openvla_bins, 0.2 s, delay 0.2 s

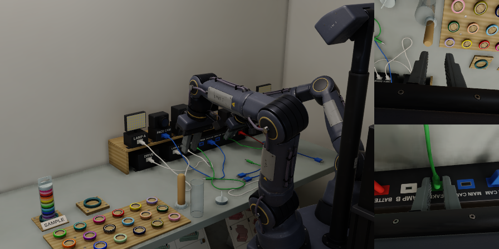R 187 53 2073, -35 62 70, -79 20 -58, 17. L 7 71 1428, -19 81 55, -80 20 -57, 25. Base. Camera 1593, 0 -94 -34

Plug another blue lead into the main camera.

131 126 123 128 128 128 50 128 128 128 128 128 128 58 128 128 128
